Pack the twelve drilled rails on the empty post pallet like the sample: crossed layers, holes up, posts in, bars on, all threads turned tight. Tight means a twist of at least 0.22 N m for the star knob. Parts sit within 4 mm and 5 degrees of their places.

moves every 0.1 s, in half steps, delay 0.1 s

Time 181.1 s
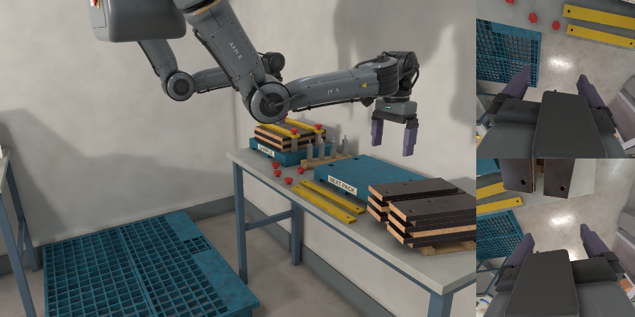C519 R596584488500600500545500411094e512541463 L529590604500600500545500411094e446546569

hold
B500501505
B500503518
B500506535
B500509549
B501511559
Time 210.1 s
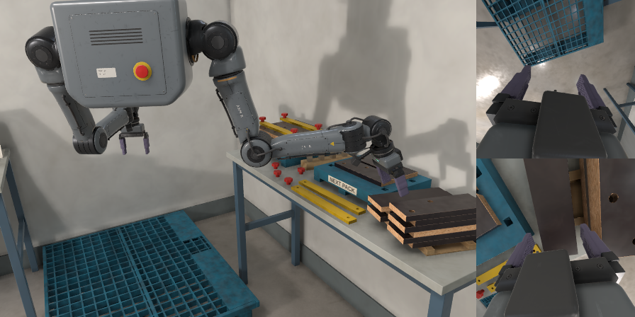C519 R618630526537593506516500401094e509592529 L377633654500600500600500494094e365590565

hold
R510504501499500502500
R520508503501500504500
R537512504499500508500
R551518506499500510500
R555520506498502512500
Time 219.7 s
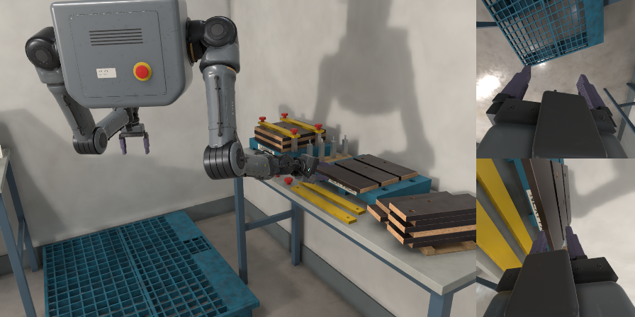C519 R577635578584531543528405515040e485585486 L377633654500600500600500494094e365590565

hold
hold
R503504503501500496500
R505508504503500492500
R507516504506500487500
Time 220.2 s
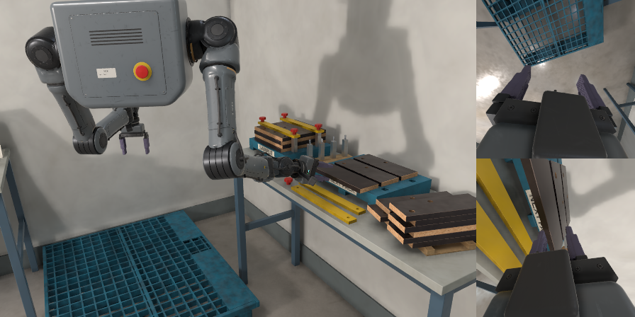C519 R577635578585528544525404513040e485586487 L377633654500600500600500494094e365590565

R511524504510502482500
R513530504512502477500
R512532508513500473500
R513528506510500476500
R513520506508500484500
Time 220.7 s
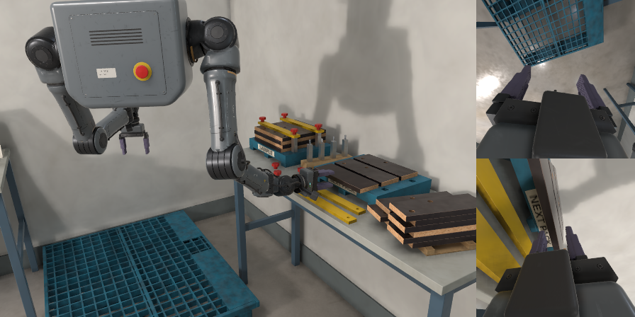C519 R580643580589505545504400502040e486591500 L377633654500600500600500494094e365590565

R518510510505500491500
R525504513
R533502515
R535500516
R525500513
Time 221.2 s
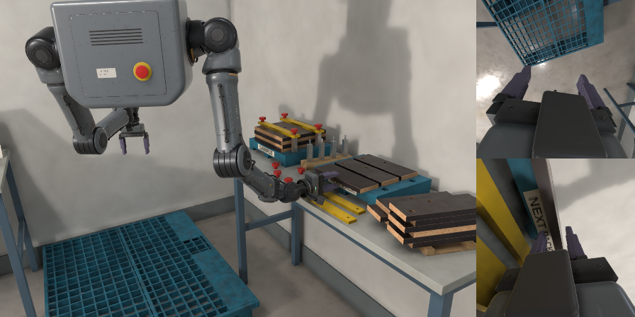C519 R588645584589500545500400500040e491593507 L377633654500600500600500494094e365590565

R516500508
R508502503
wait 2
R500500500500500500469
R500500500
hold
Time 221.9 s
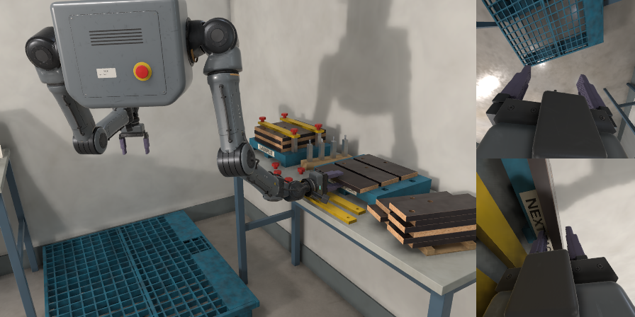C519 R590645585589500545500400500040e493593509 L377633654500600500600500494094e365590565

hold
hold
hold
R498500499500500500491
R498492499500500500491
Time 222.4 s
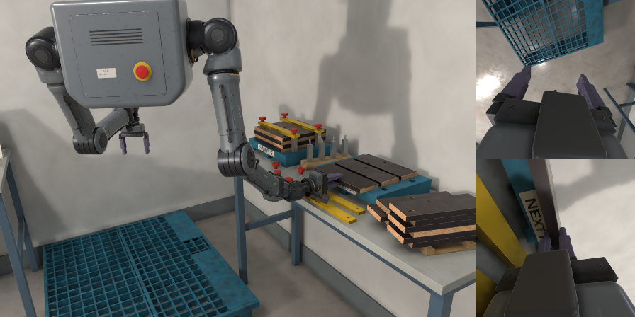C519 R590645585589500545500400500018e492594509 L377633654500600500600500494094e365590565

R498480499502500501491
R498456499508500503500
R495434496513500504500
R489412494520500509500
R486400491526500511500
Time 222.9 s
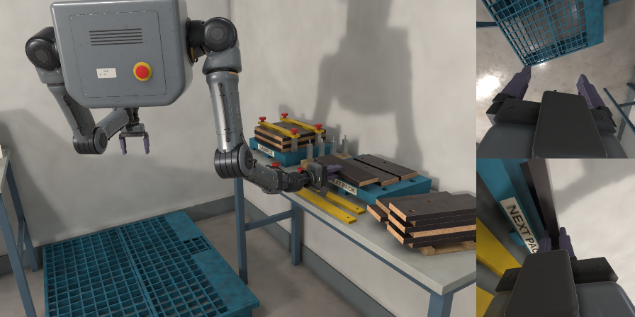C519 R588631584589501545506401491018e490591499 L377633654500600500600500494094e365590565

R486402491527500509500
R487414494523500508500
R491436495517500506500
R494462498517500506500
R498482499547500522500
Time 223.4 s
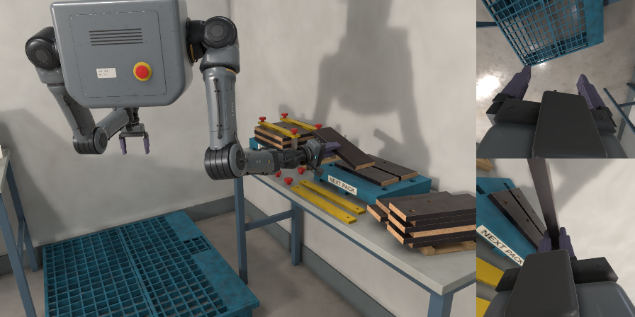C519 R585611582589500545515405471018e485588490 L377633654500600500600500494094e365590565

R500494500580500539500
R500498500595500545500
R499498502599500546500
R500500500598500548500
R500498500596500547500
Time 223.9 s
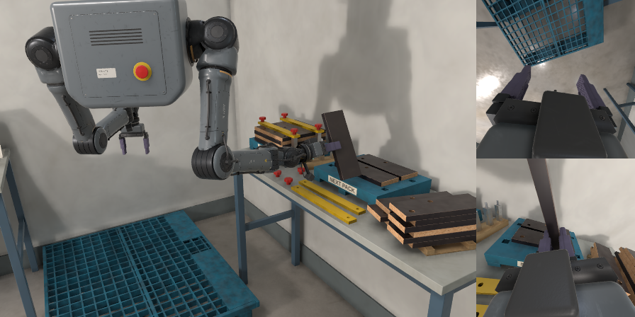C519 R585611582589500545544473414018e474589496 L377633654500600500600500494094e365590565

R500498500596500547500
R500498500598500548500e485502514
R500500500598500548500e505500497
R503500499596500547500e503500499
R502498501596500547500e499502502
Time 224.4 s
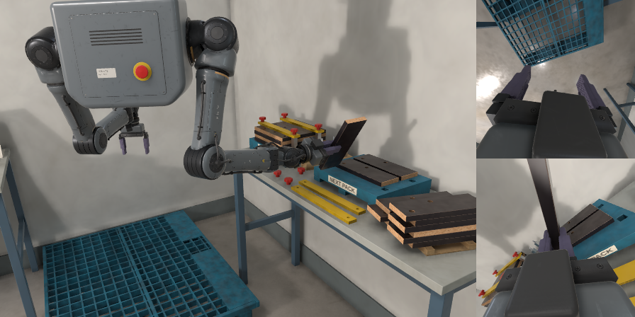C519 R585611582589500545532569436018e470590499 L377633654500600500600500494094e365590565

R499500502591500543500e508500496
R502508501559500526500
R506520500524500510500e509502505
R507538504515500507500e510506514
R511558506516500508500e511510525
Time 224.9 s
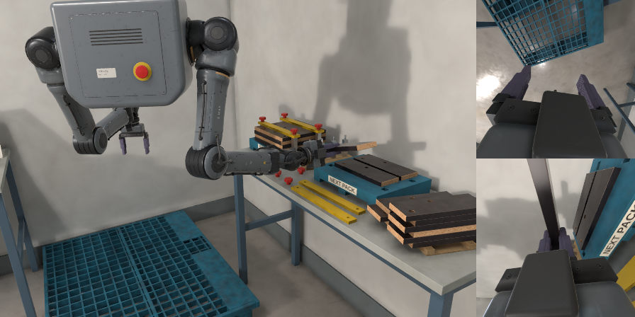C519 R586616582589500545512597477018e472591500 L377633654500600500600500494094e365590565

R513576506520500509500e516514535
R515586507524500510500
R515580507521500511500
R513566506518500510500
R508546503513500506500
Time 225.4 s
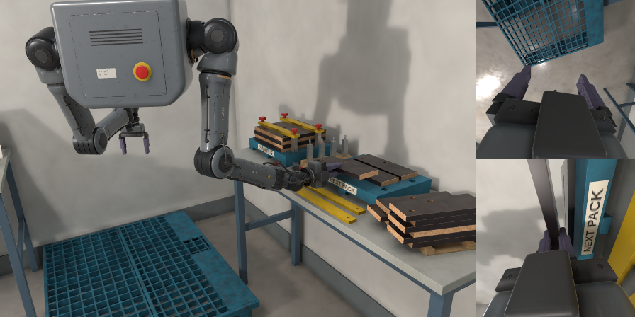C519 R589637584589500546502600496018e478594511 L377633654500600500600500494094e365590565

R504528501508500503500
R502512501
R502502501
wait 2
R500498500502500501500
hold
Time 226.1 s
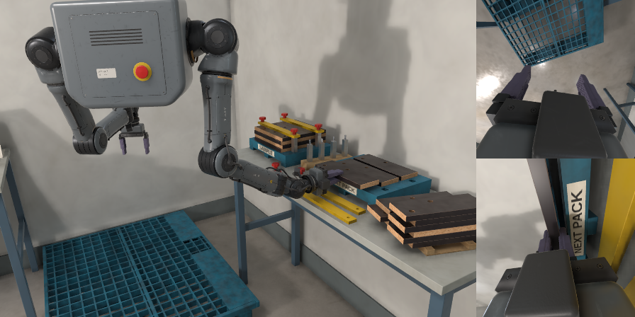C519 R590641584589500546500600500018e479595513 L377633654500600500600500494094e365590565

R500500500
R500504500
R500510500
R502512501
R502512501
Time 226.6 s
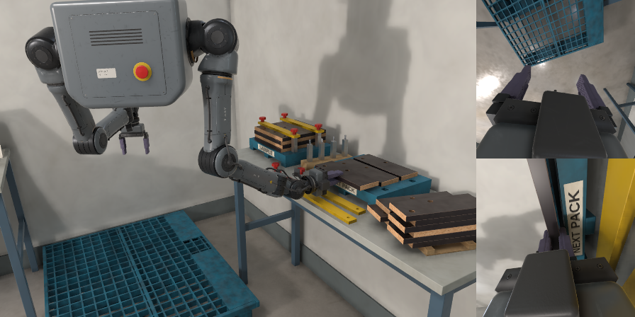C519 R590642584589500546500600500018e479595514 L377633654500600500600500494094e365590565

R500510500500502500500
R500508500500502500514
R500504500500500500500
hold
hold
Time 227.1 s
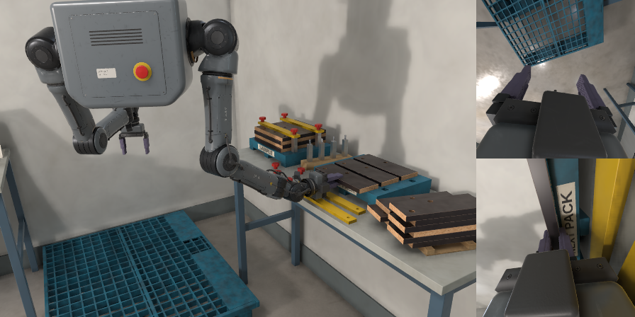C519 R590645584589500545500600500018e480595516 L377633654500600500600500494094e365590565

hold
hold
R497500497
R487500494
R478500490
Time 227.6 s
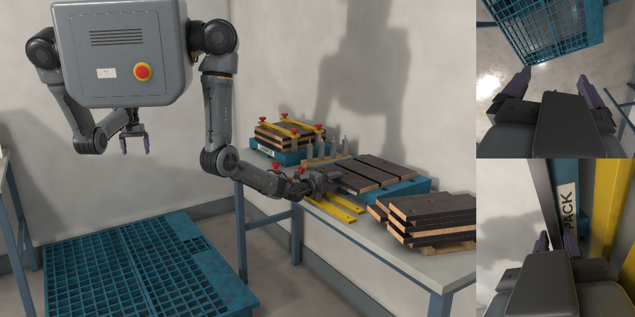C519 R589644584589500545500600500032e479595515 L377633654500600500600500494094e365590565

R471500486
R473496485
R480490489
R487484494
R494478498
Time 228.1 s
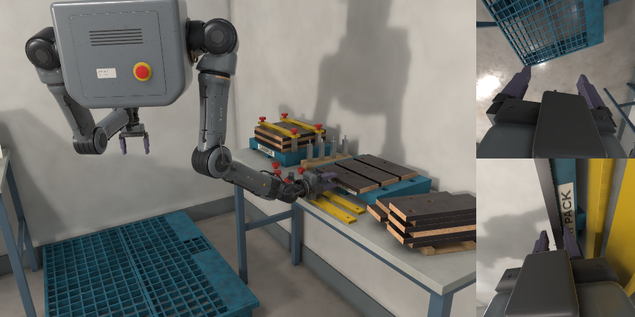C519 R583643581589500545500600500032e473594511 L377633654500600500600500494094e365590565

R501480503
R509484505
R520490509
R531496515
R536498518
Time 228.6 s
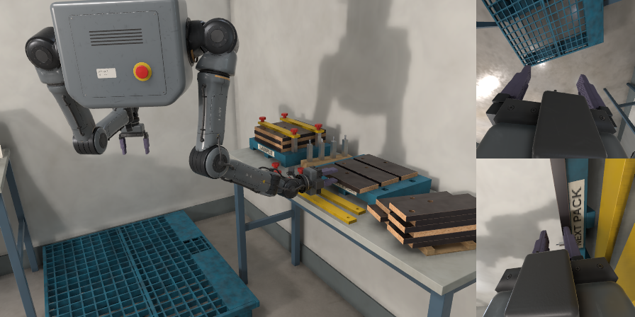C519 R585639582589500545500600500032e475594511 L377633654500600500600500494094e365590565

R538498519
R531500515
R521500511
R511500506
R506500502
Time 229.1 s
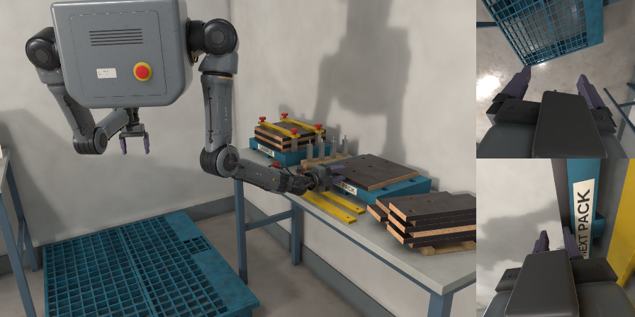C519 R593639586589500545500600500032e481595515 L377633654500600500600500494094e365590565

hold
hold
hold
R496488499
R492476497
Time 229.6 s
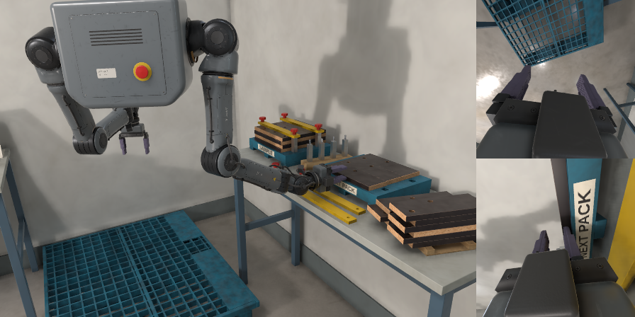C519 R593638586589500545500600500032e480595515 L377633654500600500600500494094e365590565

R489468494493500502500e487494470
R488464492487498502540
R492470491480496504540
R498482493473496506540
R504490495466494506540
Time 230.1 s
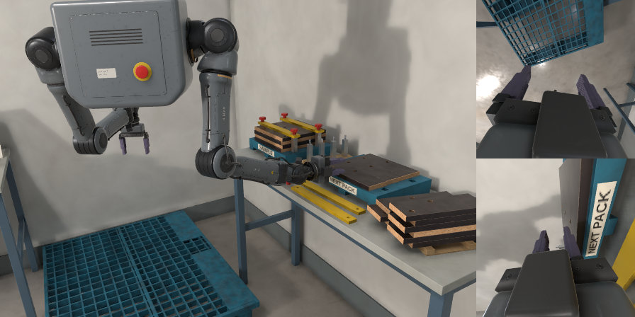C519 R591630584588510546497599485032e478593505 L377633654500600500600500494094e365590565

R506496496464494507540
R506500494462494506540
R506502494463494509540
R506502494463496509500
R506500494463496509500
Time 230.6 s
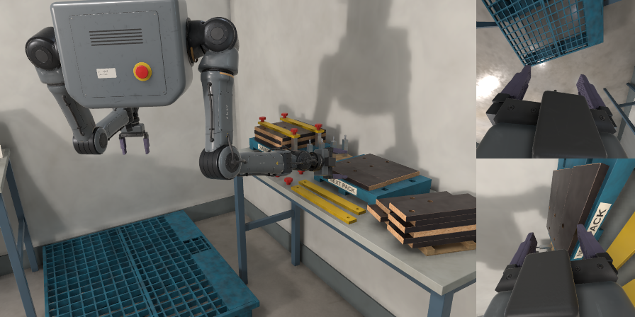C519 R593630582584532543492587451094e482591499 L377633654500600500600500494094e365590565

R507500492463494509500
R508500490463494511500
R508498490463494511500
R507500492465494511500e537496496
R505500491465494511500e541496497
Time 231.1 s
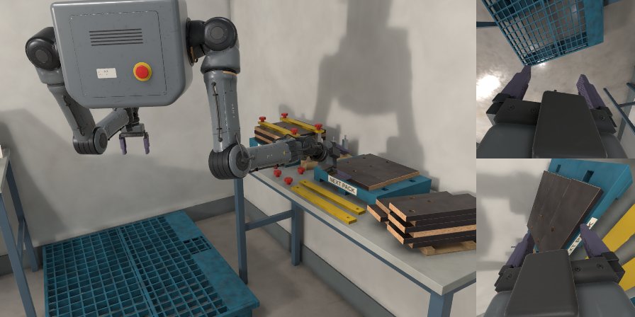C519 R595630580578553533489563423094e490590497 L377633654500600500600500494094e365590565

R505500491465494511500
R508498490465494511500
R508498490464494513500
R508498490464492513500
R506500489464492513500
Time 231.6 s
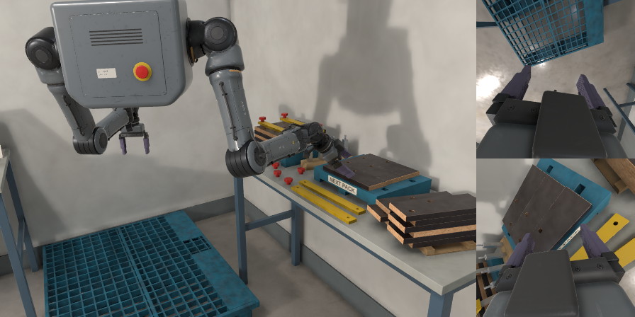C519 R596630577570570516489532406094e503589499 L377633654500600500600500494094e365590565

R506498487464492513500
R507496485466492512500
R509496480468492513500
R512496470472492514500
R517494451481494513500
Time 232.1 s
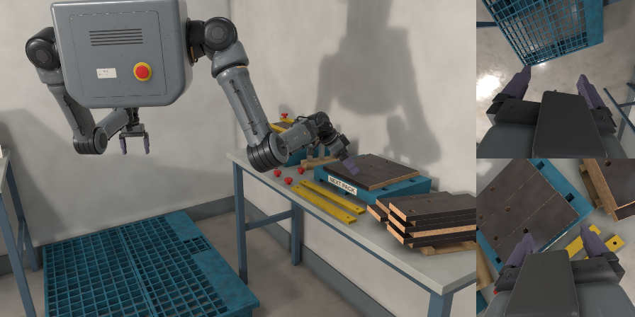C519 R599629572560580498495500400094e515585499 L377633654500600500600500494094e365590565

R522492429487496513500
R526490410492496512500
R529488400499494510500
R531488396501494511500
R529490396501496511500
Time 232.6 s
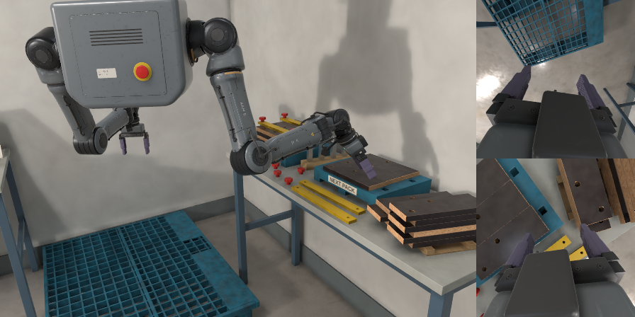C519 R606626547551586496501494400094e499592508 L377633654500600500600500494094e365590565

R533488395501496509500
R532488393501494509500
R532488393501494509500
R531488394502494507500
R533488395502494507500
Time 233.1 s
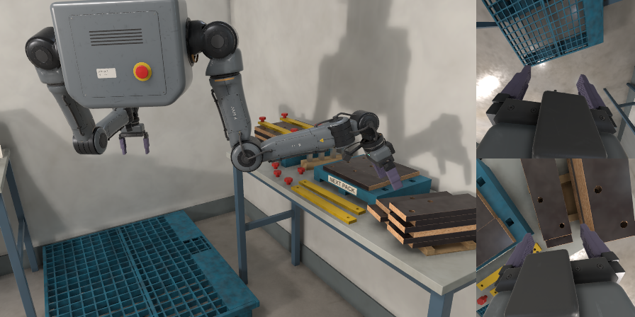C519 R615623519543590501508497400094e504594527 L377633654500600500600500494094e365590565

R531490396502492507500
R530490405502492507500
R525490420502494507500
R517492444
R510496465501498503500
